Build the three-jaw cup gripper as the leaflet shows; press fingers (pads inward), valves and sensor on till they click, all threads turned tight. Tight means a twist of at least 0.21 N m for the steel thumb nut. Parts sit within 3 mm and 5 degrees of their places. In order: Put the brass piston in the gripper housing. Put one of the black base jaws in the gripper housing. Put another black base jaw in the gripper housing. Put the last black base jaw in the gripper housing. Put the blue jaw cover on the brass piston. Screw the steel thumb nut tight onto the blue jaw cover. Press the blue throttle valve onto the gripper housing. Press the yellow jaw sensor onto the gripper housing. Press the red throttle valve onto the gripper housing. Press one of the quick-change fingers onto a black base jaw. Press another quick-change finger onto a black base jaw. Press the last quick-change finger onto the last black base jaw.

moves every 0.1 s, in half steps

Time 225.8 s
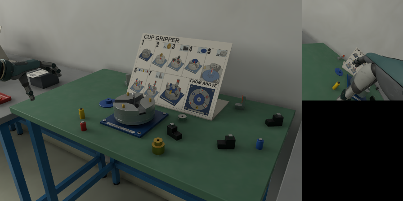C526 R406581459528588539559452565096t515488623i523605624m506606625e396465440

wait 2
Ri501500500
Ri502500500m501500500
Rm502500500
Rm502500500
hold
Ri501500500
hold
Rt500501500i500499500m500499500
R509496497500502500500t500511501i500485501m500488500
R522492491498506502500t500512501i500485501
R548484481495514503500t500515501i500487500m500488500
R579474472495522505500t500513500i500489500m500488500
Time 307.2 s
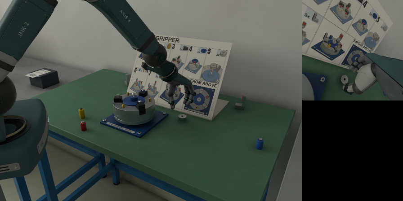C526 R524608468499600500587501549046t515516624i524576625m506577625e447493420

R513510496
hold
hold
R500500500
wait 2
R500502500
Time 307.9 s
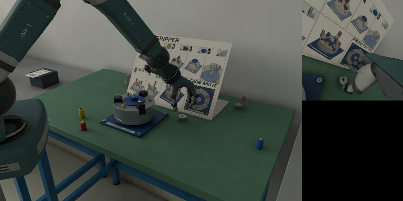C526 R526609467500600500588500548046t515516624i524576625m506577625e448494420

R500510500
R500520500t500503500i500497500m500497500
R500534500t500504500i499498500m500499500
R500542500t500503500i500498500m500497500
R500540500t500505500i500498500
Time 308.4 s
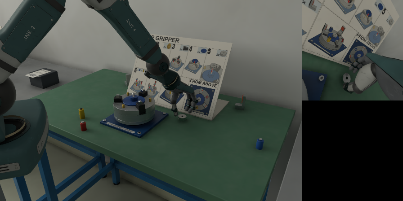C526 R526616468500600500588500548041t515519624i524574625m506575625e451497422

R500528500i500495500m500496500
R500516500t500504500i500495500m500496500
R500506500t500504500i500495500m500496500
R500502500t500504500i500495500m500496500
R500502500t500504500i500495500m500496500
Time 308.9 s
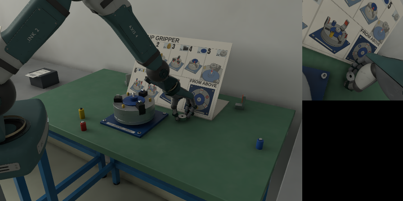C526 R526620468500600500588500548029t515525624i524568626m506570625e453499423

Rt500499500i500497500m500496500
R500502498t500499500i500500499m500496501
Rm500495501
Rt500507499i499497500m500500499
R500502500t501512497i499494499m500498498
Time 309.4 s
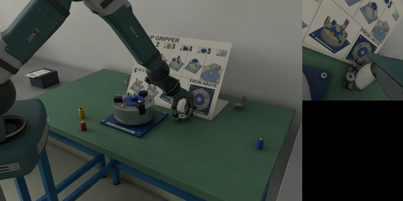C526 R526620467500600500588500548027t515524625i524567625m506565626e453500423

Rt501510498m500499498
Rt501509498m500497499
Rt501509498
R500492500
R500476500
